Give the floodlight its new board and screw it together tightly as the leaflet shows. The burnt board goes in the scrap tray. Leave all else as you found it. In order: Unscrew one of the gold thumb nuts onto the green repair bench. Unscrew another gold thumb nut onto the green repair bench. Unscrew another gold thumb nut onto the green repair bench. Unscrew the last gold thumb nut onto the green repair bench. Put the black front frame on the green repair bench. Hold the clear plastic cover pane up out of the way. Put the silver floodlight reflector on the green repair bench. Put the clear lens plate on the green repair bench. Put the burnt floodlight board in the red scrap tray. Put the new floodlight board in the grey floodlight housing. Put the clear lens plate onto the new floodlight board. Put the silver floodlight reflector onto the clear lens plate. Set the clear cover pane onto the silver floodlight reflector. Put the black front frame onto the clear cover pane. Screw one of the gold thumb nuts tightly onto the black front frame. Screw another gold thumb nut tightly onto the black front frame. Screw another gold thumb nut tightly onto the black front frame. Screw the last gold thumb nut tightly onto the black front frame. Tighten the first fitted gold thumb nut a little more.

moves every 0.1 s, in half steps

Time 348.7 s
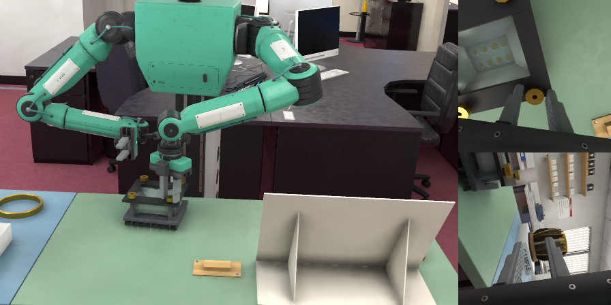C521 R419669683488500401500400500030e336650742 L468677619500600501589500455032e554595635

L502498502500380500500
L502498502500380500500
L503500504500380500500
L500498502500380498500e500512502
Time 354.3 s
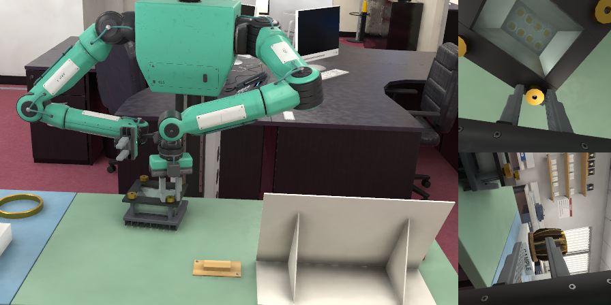C521 R419669683488500401500400500030e336650742 L468677619499600500595501531031e556598636

L502498502500388498469e498514502
L500500502500430500500
L500498502500474500500
hold
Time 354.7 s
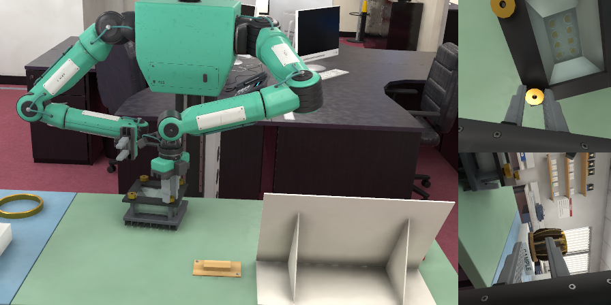C521 R419669683488500401500400500030e336650742 L468677619500600499557500582024e556600636

L502498502500510500500
L502498502500550500500
L502500502500594502500
L502500502500616502500e493480495
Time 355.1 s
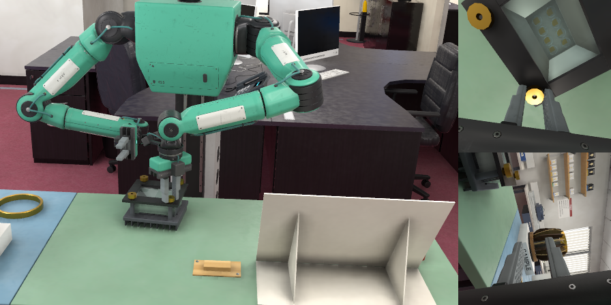C521 R419669683488500401500400500030e336650742 L468677619500600500582500557024e556598636

L502500502500618500500
L502500502500620500500
L502500502500620500500
L502500502500620502500
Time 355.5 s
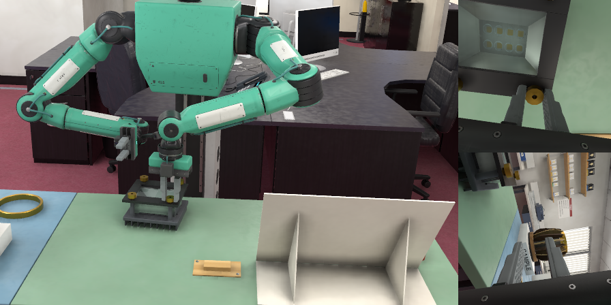C521 R419669683488500401500400500030e336650742 L468677619500600500596500471024e554595635

L502500502500618502500
L502500502500620502500e494486497
L502500502500620502500
L502500502500620502500
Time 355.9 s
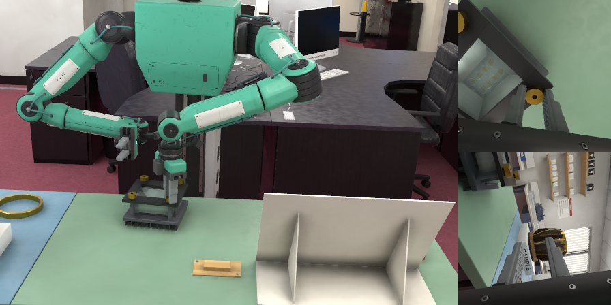C521 R419669683488500401500400500030e336650742 L468677619500600500548500412024e553592634

L502500502500620502500
L502500502500618502500
L502500502500618500500e494484497
L502500502500620500500
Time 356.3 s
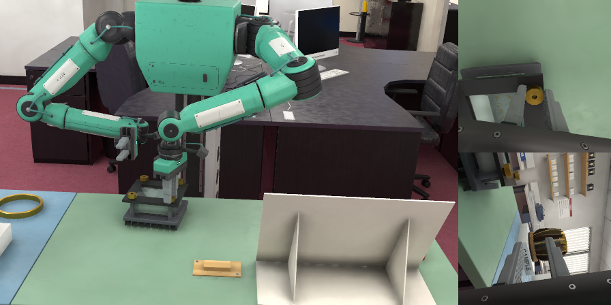C521 R419669683488500401500400500030e336650742 L468677619500600500451500413024e553589634

L502500502500620500500
L502500502500620500500
L502500502500620500500
L502500502500620500500
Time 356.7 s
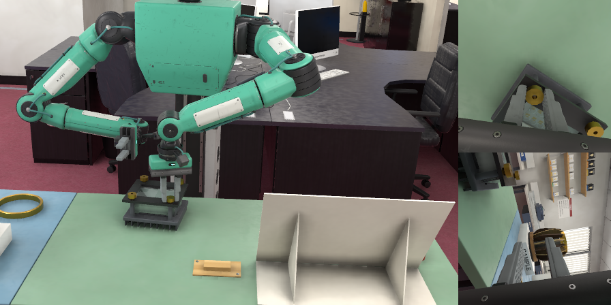C521 R419669683488500401500400500030e336650742 L468677619501600500401501483024e552588633

L502500502500620500500e496488499
L502500502500620500500
L502500502500620502500
L502500502500620502500
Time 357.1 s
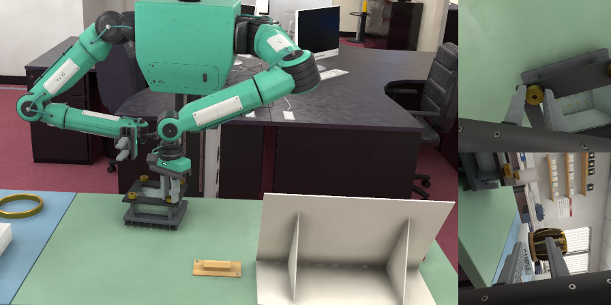C521 R419669683488500401500400500030e336650742 L468677619501600500418501558024e551586633

L502500502500610500500
L502500502500572500500
hold
hold
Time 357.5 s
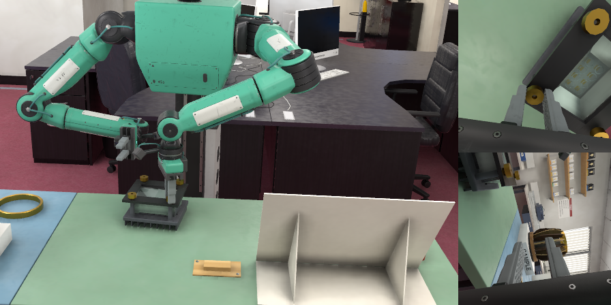C521 R419669683488500401500400500030e336650742 L468677619500600500469500595024e551585633

hold
L502500502500454500510e500500500
L502500502500408500507
L502498502500390500500
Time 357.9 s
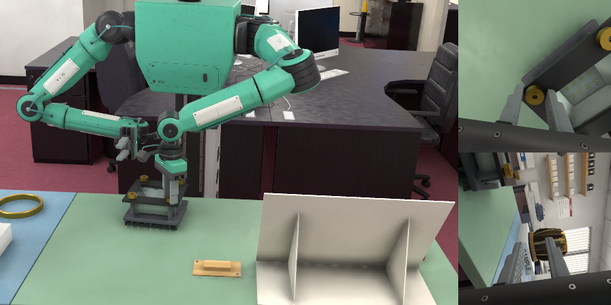C521 R419669683488500401500400500030e336650742 L468678619501600500440501580031e551585633

L502498502500388500500
L502498502500388500500e500502500
L500498502500388500500
L500496502500388500500
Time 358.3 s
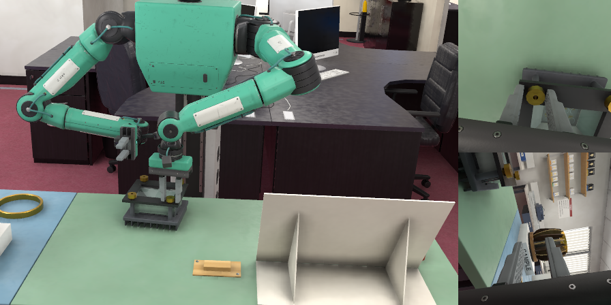C521 R419669683488500401500400500030e336650742 L468678619501600500400501509031e551586633

L500498502500390500500
L502500502500388500500
L502500502500396500469
L502498502498434500500
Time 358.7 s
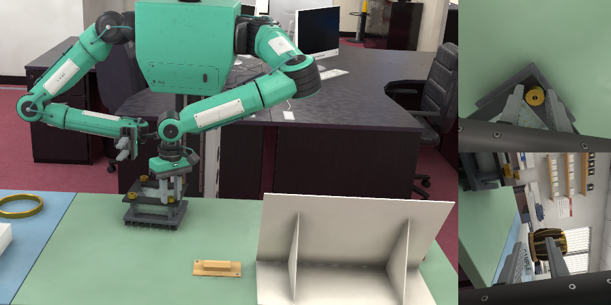C521 R419669683488500401500400500030e336650742 L468678619500600501425501434029e552589634

hold
L501498504500496500500
L501498504500508500500
L501498504500546500500
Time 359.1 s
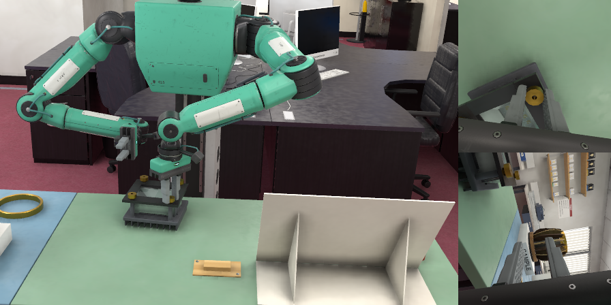C521 R419669683488500401500400500030e336650742 L468678619500600500431501428024e552589634

L501498504500586500500e496492499
L503498504500606500500
L502500502500610500500
L502500502500610500500e496492499
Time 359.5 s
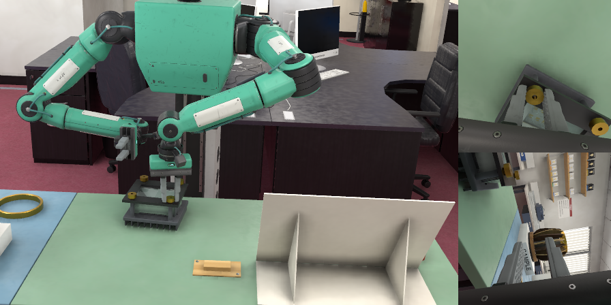C521 R419669683488500401500400500030e336650742 L468678619500600500401500490024e552588634

L502500502500602500500
L502500502500566500500
L502500502500526500500
hold
